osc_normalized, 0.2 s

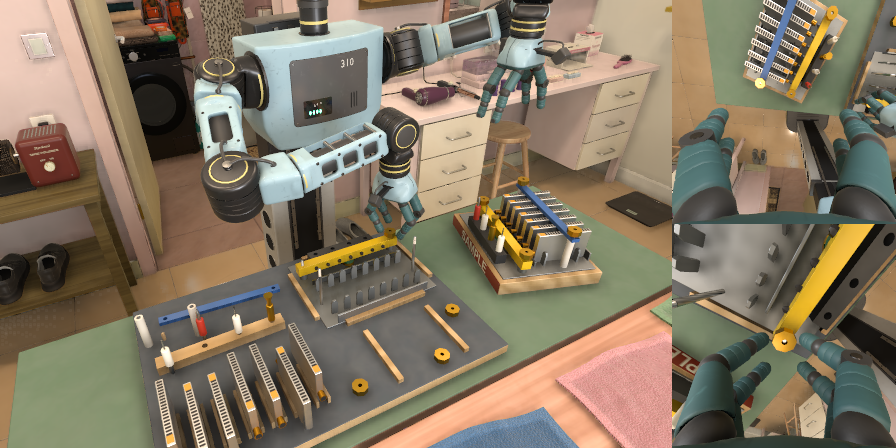R 358 -2 73, -3 7 -100, -90 -43 0, 30, tips 19 -23 131, 19 24 131, -19 23 131, -19 -23 131. L 407 247 291, 0 0 -100, 0 -100 0, 112, tips 19 66 131, 19 -66 131, -19 -66 131, -19 66 131. Base. Camera 964 -510 607, -71 43 -56, 53 85 -3

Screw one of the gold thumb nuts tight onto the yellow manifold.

[-0.028, -0.030, 0.002, -0.001, 0.000, 0.650, 0.47, 0.000, 0.000, 0.000, 0.000, 0.000, 0.000, 0.000, 0.000, 0.000, 0.000, 0.000, 0.000, 0.000, 0.000, 0.000, 0.000, 0.000, 0.000, -1.00, 0.000, 0.000, 0.000, 0.000, 0.000, 0.000, 0.000, 0.000, 0.000, 0.000, 0.000, 0.000, 0.000, 0.000, 0.000]
